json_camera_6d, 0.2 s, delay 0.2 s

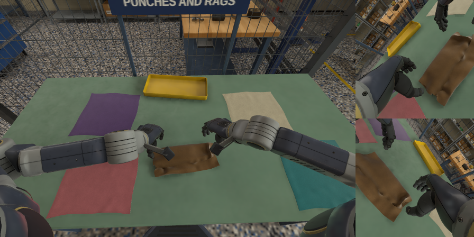R 129 85 600, -1 60 80, -47 -71 53, 62, tips 15 8 124, 21 85 125, 4 85 126, -12 86 122, -28 88 109. L -81 102 587, 0 60 80, -28 77 -57, 62, tips 15 -8 124, 21 -85 125, 4 -85 125, -13 -86 121, -28 -87 109. Base. Head 0 52. Camera 1453, 0 -61 -79
{"right": {"position": [0.129, 0.085, 0.600], "rotation": [-0.882, 0.371, -0.291, -0.472, -0.705, 0.529], "gripper": 0.062, "thumb": [0.015, 0.008, 0.124], "index": [0.021, 0.085, 0.125], "middle": [0.004, 0.085, 0.126], "ring": [-0.012, 0.086, 0.122], "little": [-0.028, 0.088, 0.109]}, "left": {"position": [-0.081, 0.102, 0.587], "rotation": [0.961, 0.220, -0.168, -0.277, 0.771, -0.573], "gripper": 0.062, "thumb": [0.015, -0.008, 0.124], "index": [0.021, -0.085, 0.125], "middle": [0.004, -0.085, 0.125], "ring": [-0.013, -0.086, 0.121], "little": [-0.028, -0.087, 0.109]}, "base": [0.000, 0.000, 0.000], "head": [-0.001, 0.909]}

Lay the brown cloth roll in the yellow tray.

{"right": {"position": [0.130, 0.084, 0.601], "rotation": [-0.933, 0.288, -0.217, -0.361, -0.747, 0.558], "gripper": 0.062, "thumb": [0.015, 0.008, 0.124], "index": [0.021, 0.086, 0.125], "middle": [0.004, 0.085, 0.126], "ring": [-0.012, 0.086, 0.122], "little": [-0.028, 0.088, 0.109]}, "left": {"position": [-0.080, 0.101, 0.588], "rotation": [0.987, 0.133, -0.095, -0.163, 0.790, -0.592], "gripper": 0.062, "thumb": [0.015, -0.008, 0.124], "index": [0.021, -0.085, 0.125], "middle": [0.004, -0.086, 0.125], "ring": [-0.013, -0.086, 0.121], "little": [-0.028, -0.088, 0.109]}, "base": [0.000, 0.000, 0.000], "head": [-0.001, 0.910]}
